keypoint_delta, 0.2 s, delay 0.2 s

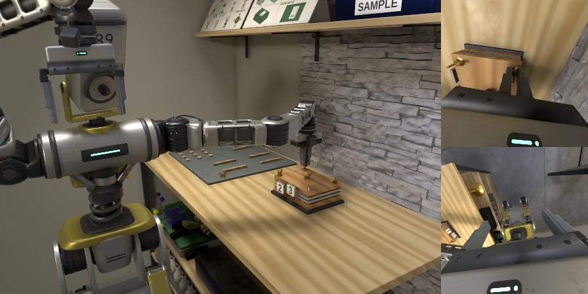R -251 120 643, 0 100 0, -88 0 -47, 110. L 311 466 1280, 0 100 0, 93 0 38, 12. Base. Camera 571, -1 29 96, 100 4 0

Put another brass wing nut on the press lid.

R500500500 L500506500489500496511500505 B500500500
